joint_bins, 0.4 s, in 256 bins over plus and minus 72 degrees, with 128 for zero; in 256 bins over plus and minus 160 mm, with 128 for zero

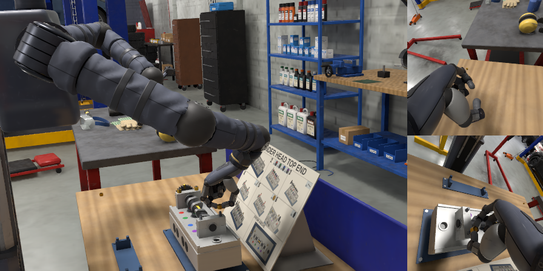R joints 59 24 -83 65 101 -85 -113, 467 -111 946, 0 0 -100, -85 52 0, 2, tips 18 34 106, 19 57 108, 6 45 63, -10 42 56, -22 42 51. L joints 97 57 -124 123 66 -101 -159, 411 364 1093, 36 14 -92, 54 -84 8, 12, tips 17 -28 106, 17 -66 108, 6 -44 74, -10 -40 66, -21 -39 59. Torso joints 901. Base. Camera 53 -1274 1452, 30 92 -23, 95 -32 -5

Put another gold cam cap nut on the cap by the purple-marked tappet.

127 127 128 126 128 128 127 0 129 129 127 128 127 127 128 128 128 128 129 127 128 128 128 128 128 128 128 128 128 128 31 128 128 128 128 128 128 128 128 128 128 128 128 128 128 128 128 128 128 128
